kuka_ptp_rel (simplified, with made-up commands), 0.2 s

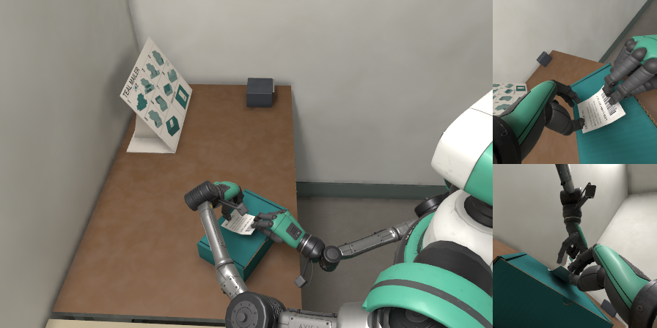R joints 11 17 -58 99 96 56 -85, 482 11 110, 87 1 -50, 49 5 87, 0, tips 15 42 124, 23 53 125, 6 53 125, -10 42 56, -22 41 51. L joints 61 21 -57 65 -95 66 130, 568 17 122, 1 -7 -100, -20 98 -7, 32, tips 15 -23 125, 24 -70 126, 6 -70 126, -10 -40 66, -22 -40 60. Torso joints 316. Base. Camera 95 554 1028, 43 -56 -71, -80 -60 -2

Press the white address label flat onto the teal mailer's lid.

L: PTP_REL {A1 0.53, A2 -0.56, A3 -0.70, A4 -0.35, A5 -0.75, A6 0.36, A7 0.46}
